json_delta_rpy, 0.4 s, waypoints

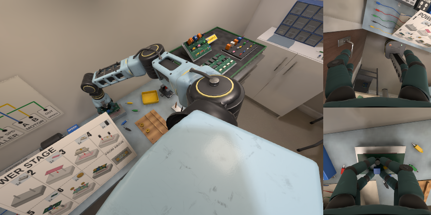R 561 -245 892, 7 -2 -100, -41 -91 -1, 6, tips 19 -10 131, 19 13 131, -19 13 131, -19 -14 131. L 412 411 1269, 0 0 -100, 0 -100 0, 112, tips 19 66 131, 19 -66 131, -19 -66 131, -19 66 131. Base. Head -60 56. Camera 90 -61 1494, 28 -49 -83, -86 -50 0

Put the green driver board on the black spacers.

{"right": {"position": {"x": 0.1, "y": 0.1, "z": -4.4}, "grip": 0.07, "thumb": {"thumb_x": 0.0, "thumb_y": -2.3, "thumb_z": 0.1}, "index": {"index_x": 0.0, "index_y": 2.1, "index_z": 0.1}, "middle": {"middle_x": 0.0, "middle_y": 2.2, "middle_z": 0.1}, "ring": {"ring_x": 0.0, "ring_y": -2.2, "ring_z": 0.1}}, "left": {"position": {"x": 0.1, "y": 0.0, "z": 0.0}, "rotation": {"roll": 0.1, "pitch": 0.0, "yaw": 0.0}}}
